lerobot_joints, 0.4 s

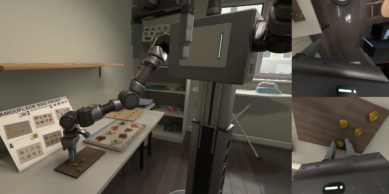R joints 30 8 19 50 19 -80 -1, 551 -445 24, 0 0 -100, 62 78 0, 30. L joints 125 8 -112 84 -78 36 162, 551 99 540, 0 0 -100, 0 100 0, 110. Torso joints 879. Base. Camera 803 311 524, -70 -67 -23, -70 72 2
{"right_j1.pos": 29.7, "right_j2.pos": 7.6, "right_j3.pos": 19.4, "right_j4.pos": 50.4, "right_j5.pos": 19.4, "right_j6.pos": -80.2, "right_j7.pos": -1.3, "right_grip.pos": 27, "left_j1.pos": 125.1, "left_j2.pos": 8.1, "left_j3.pos": -112.4, "left_j4.pos": 83.6, "left_j5.pos": -77.7, "left_j6.pos": 36.4, "left_j7.pos": 162.5, "left_grip.pos": 100, "t1.pos": 878.7, "forward.pos": 0.0, "left.pos": 0.0, "turn_left.pos": 0.0}

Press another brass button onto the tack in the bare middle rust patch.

{"right_j1.pos": 29.7, "right_j2.pos": 7.6, "right_j3.pos": 19.4, "right_j4.pos": 50.3, "right_j5.pos": 19.4, "right_j6.pos": -80.2, "right_j7.pos": -1.3, "right_grip.pos": 0, "left_j1.pos": 125.2, "left_j2.pos": 8.1, "left_j3.pos": -112.4, "left_j4.pos": 83.6, "left_j5.pos": -77.7, "left_j6.pos": 36.4, "left_j7.pos": 162.5, "left_grip.pos": 100, "t1.pos": 878.7, "forward.pos": 0.0, "left.pos": 0.0, "turn_left.pos": 0.0}
